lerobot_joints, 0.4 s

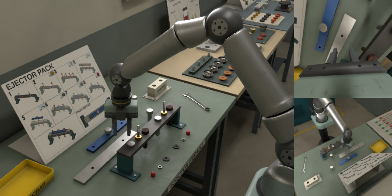R joints 12 38 20 94 -16 51 74, 596 25 74, 0 0 -100, -86 -51 0, 37. Torso joints 516. Camera 10 841 795, 44 -74 -50, -86 -52 1
{"j1.pos": 11.9, "j2.pos": 38.0, "j3.pos": 20.4, "j4.pos": 93.7, "j5.pos": -16.2, "j6.pos": 51.1, "j7.pos": 74.4, "grip.pos": 33, "t1.pos": 516.4}

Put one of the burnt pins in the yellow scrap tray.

{"j1.pos": 25.0, "j2.pos": 37.8, "j3.pos": 29.7, "j4.pos": 91.1, "j5.pos": -21.2, "j6.pos": 57.1, "j7.pos": 37.6, "grip.pos": 33, "t1.pos": 515.8}
